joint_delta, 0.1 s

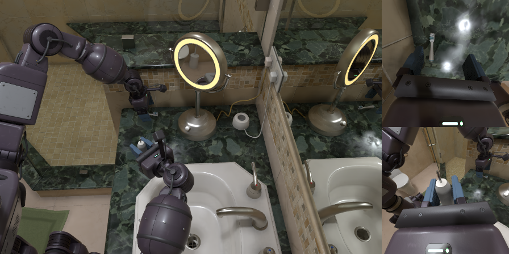R joints 103 22 -60 75 -24 62 -73, 552 231 307, -66 74 -14, 74 67 1, 28. L joints -10 132 -18 100 -36 28 -22, 540 598 70, 25 -2 -97, -9 -100 -1, 85. Torso joints 169. Camera 672 -345 1087, 4 64 -77, 100 -5 1

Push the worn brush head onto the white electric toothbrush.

R500500500500500500500472 L494500501498499496504500
